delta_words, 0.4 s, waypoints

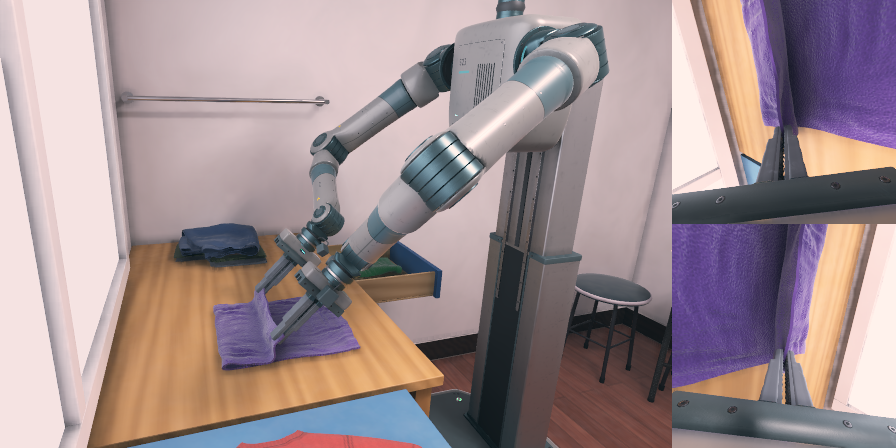R -187 512 1106, -67 71 -21, -68 -71 -21, 5. L -112 513 869, -68 70 -21, 67 71 21, 3. Base. Camera 1335, 1 28 96, 100 -3 0

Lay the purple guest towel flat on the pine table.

R right 14 down 28 away 5 tipnear 2 tipleft 5 open 1 L right 14 down 27 away 5 tipnear 2 tipleft 4 open 1 B500500500
